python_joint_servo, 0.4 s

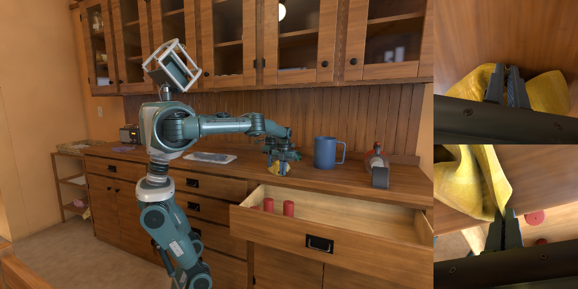R joints 91 5 -111 48 -75 75 -3, 592 -56 203, 0 0 -100, 70 -71 0, 2. L joints 85 13 -96 53 90 -81 -14, 593 97 205, 0 0 -100, 82 57 0, 8. Torso joints 437. Base. Camera 7 -1129 599, 21 96 -20, 97 -22 -3
right.servo_j([1.583, 0.080, -1.934, 0.844, -1.314, 1.307, -0.051])
right.gripper.move(0.002)
left.servo_j([1.483, 0.220, -1.678, 0.931, 1.578, -1.417, -0.245])
left.gripper.move(0.008)
torso.move(0.437)
base.move(0.000, 0.000, 0.000)

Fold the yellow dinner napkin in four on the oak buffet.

right.servo_j([1.672, 0.132, -1.923, 0.963, -1.286, 1.358, 0.206])
right.gripper.move(0.000)
left.servo_j([1.544, 0.259, -1.645, 1.022, 1.592, -1.488, 0.011])
left.gripper.move(0.006)
